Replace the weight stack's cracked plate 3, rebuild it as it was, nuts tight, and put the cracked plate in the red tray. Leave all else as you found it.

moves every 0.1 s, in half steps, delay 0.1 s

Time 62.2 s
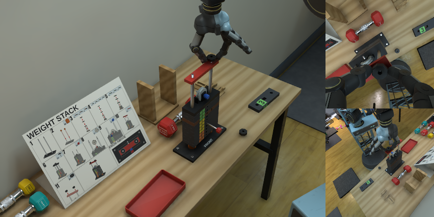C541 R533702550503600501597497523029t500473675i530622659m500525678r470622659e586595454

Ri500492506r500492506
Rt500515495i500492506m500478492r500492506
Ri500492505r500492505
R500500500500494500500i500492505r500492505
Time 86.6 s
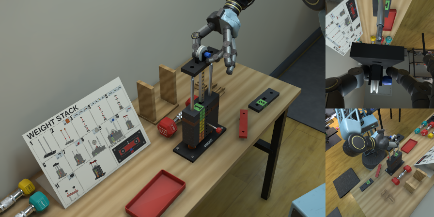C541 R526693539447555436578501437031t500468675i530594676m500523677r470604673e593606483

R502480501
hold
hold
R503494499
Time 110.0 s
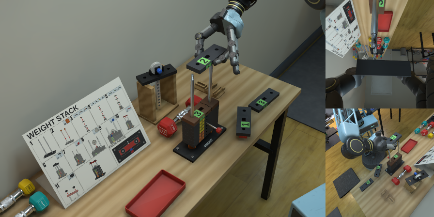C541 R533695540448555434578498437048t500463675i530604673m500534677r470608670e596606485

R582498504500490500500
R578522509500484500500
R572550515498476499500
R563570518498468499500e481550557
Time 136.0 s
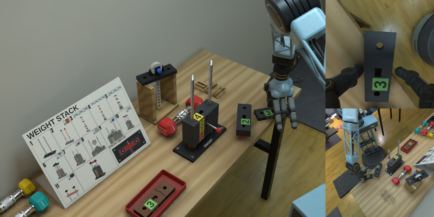C541 R606791574501600499520499402065t500454675i530620661m500542678r470614666e580633505

R502502501494500516500i500504496r500506495e537496520
R506500502490500529500r500506495
R509500504487500544500t500497501i500501499r500505496e594502554
R509502504486498556500t500498501i500505496r500505496e593524563
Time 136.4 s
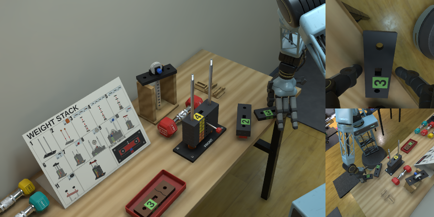C541 R606790574486599495520498402068t500452676i530620661m500542678r470617664e588632509

R509502504486498563500i500505496r500505496e581548569
R508504503487498562500t500500501r500505496e580560568
R509506504490498558500t500501500r500505495e593560565
R509506501492498555500t500503499
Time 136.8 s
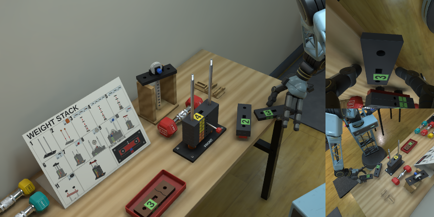C541 R607791575443581486523499403069t500450677i530624658m500542678r470621660e610642525

R509506501492498558500t500504499r500504496
R507508500492498562500t500504499
R508508503491498564500
R509506501492500558500t500502500
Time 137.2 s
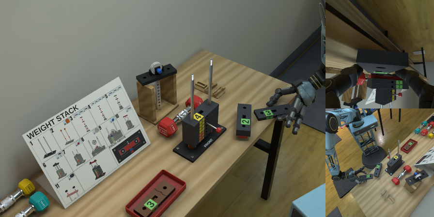C541 R607791575418555482524503403065t500454676i530623658m500542678r470621660e628653534

R507504500495500547500
R504502501497500529500r500505496
hold
R498500499
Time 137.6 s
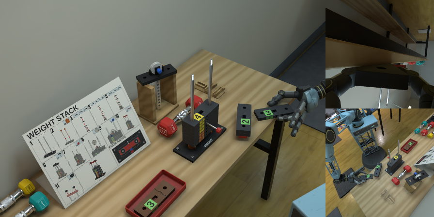C541 R608792575407530480523505403064t500455676i530623658m500542678r470623658e644669540

Rr500501499
hold
hold
R497508501t500501500m500498500r500499501
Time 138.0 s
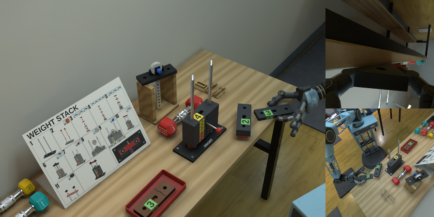C541 R608792575407529480523505403064t500455676i530623658m500542678r470625656e645670540

R496516502t500507499i500499500m500490499r500497503e489516505
R496514502t500503500i500501499m500497500r500499500e492514504
Rt500505500i500502498m500496500
Rt500504501m500501501
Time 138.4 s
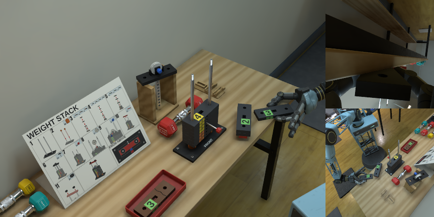C541 R607794576407529480523506403057t500458676i530621660m500538678r470621660e644672541

hold
Rt500505500
Rt500506500
hold
Rt500506500
Rt500507498i500502498m500489498r500505496
Rt500519495i500499500m500471492r500502499
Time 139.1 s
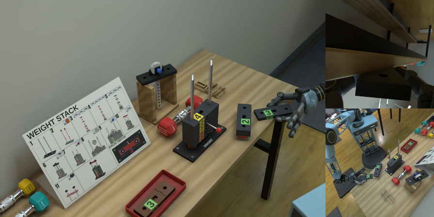C541 R607794576406529480523506403054t500462677i530621660m500539678r470619662e644672541

Rt500530489i500496504m500456483r500498502
Rt500532488i500493505m500455481r500493506
Rt500533488i500494505m500455481r500492506
Ri500492505r500491506
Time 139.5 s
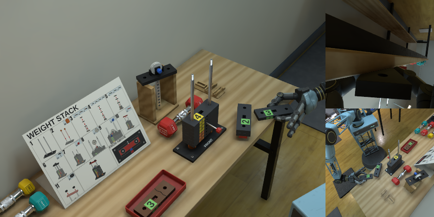C541 R607794576406529480523506403048t500464675i530615665m500536677r470617664e644672541

Rt500531489i500492505r500494504
R501502498i500493505
R501494498i500492505r500502499
R501486498
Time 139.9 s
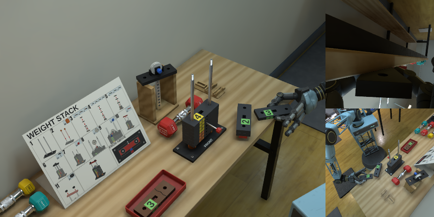C541 R607793576407529480523505403048t500465675i530607671m500536677r470605672e644672541

R501474498i500499500
R500460500i500499500m500455481
R500456500
R501458498i500496502
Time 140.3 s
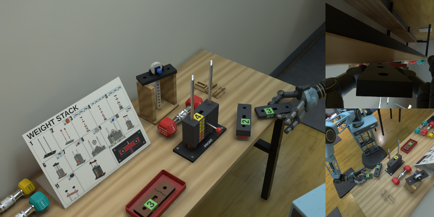C541 R607788575407530480523505403048t500465675i530602673m500536677r470607671e644666539

R503470499
Ri500496502
hold
hold
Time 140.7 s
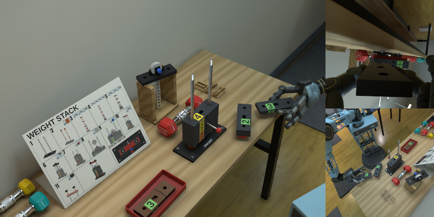C541 R608784575407530480523505403048t500465675i530598675m500536677r470607671e644663538

R503476488
R506456473i500498500
R509430458500498500500e492436476
R506416448500496500500i500498501
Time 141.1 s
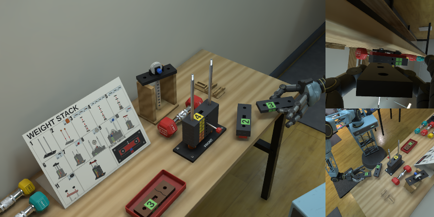C541 R608780573407530480522505403048t500465675i530597676m500536677r470607671e644659536

R496404449500492500500
R485398451498488499500
R474396456497482501500
R462398460497478501500
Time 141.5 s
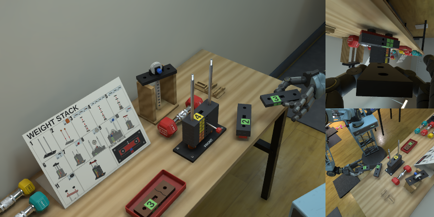C541 R607761562408530476527505404048t500465675i530595676m500536677r470607671e641640528

R456400465498476499500e458434452
R447400467498478499500e455438453
R440402471497478501500
R435406475499478502500
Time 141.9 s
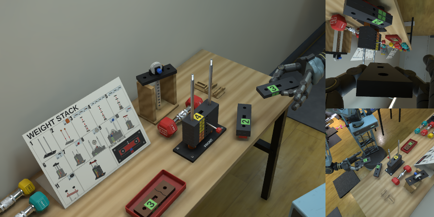C541 R598740554413531462541504409048t500465675i530595677m500536677r470607671e632625517

R430412479500478500500
R424414480500478500500
R420416482497480501500
R418420486497480501500
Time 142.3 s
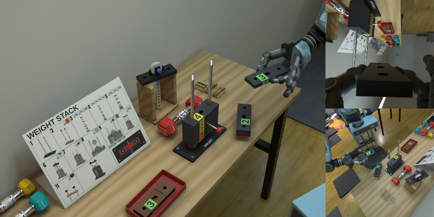C541 R581719548421531447556503417048t500465675i530595677m500536677r470607671e623613505

R412426487500478500500
R408430486500478500500
R404436488498478499500
R403442490497478501500
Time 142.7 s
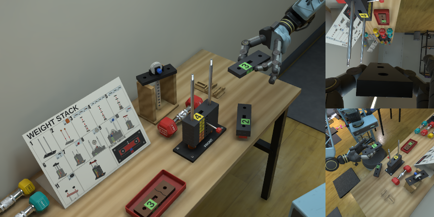C541 R565706546430532437567502426048t500465675i530595677m500536677r470607671e617610500

R397452491499482502500
R394464489499486502500
R396480486499492502500
R402498487e455518499
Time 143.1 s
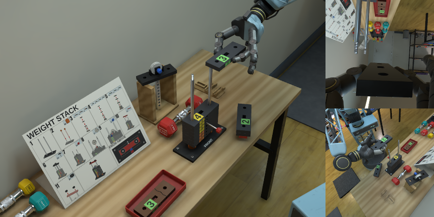C541 R540696543441532426578501438048t500465675i530595677m500536677r470607671e605613499

R425512490
R450516493
R478510497
hold
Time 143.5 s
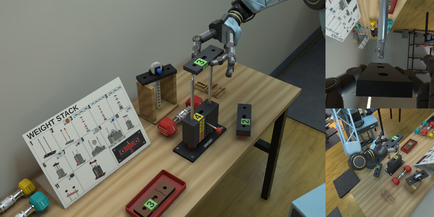C541 R525698541441531426579501438048t500465675i530595677m500536677r470607671e599616500

hold
R503496499500500500500
R503498499
R503508499
